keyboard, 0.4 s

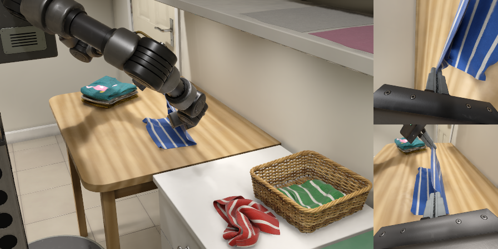R -32 584 1370, -18 50 85, 91 -24 34, 2. L -104 565 1612, 63 74 24, -71 67 -21, 2. Camera 691, -1 40 91, 100 2 0

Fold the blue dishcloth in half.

R> d2 r1 x1 L> d2 r1 w1 x2
